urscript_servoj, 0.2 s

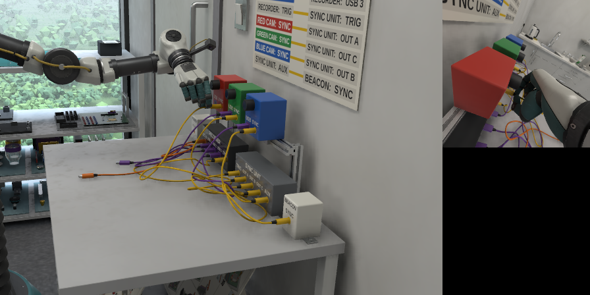R joints 66 14 35 -47 -86 94, 633 -522 157, 16 -32 -93, -24 -93 27, 0, tips 16 41 106, 19 55 109, 6 45 63, -10 43 56, -22 42 51. Torso joints 292. Base. Camera -36 -1671 494, 50 81 -31, 85 -52 3
servoj([1.1479, 0.2394, 0.6105, -0.8197, -1.4962, 1.6478])
rq_move(255)
set_thumb([0.016, 0.041, 0.106])
set_index([0.019, 0.055, 0.109])
set_middle([0.006, 0.045, 0.063])
set_ring([-0.010, 0.043, 0.056])
set_little([-0.022, 0.042, 0.051])
set_torso([0.292])
set_base([0.000, 0.000, 0.0000])

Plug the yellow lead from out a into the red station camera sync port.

servoj([1.2002, 0.2307, 0.5176, -0.8361, -1.4580, 1.6824])
set_thumb([0.022, 0.065, 0.087])
set_index([0.025, 0.031, 0.089])
set_little([-0.021, 0.041, 0.051])
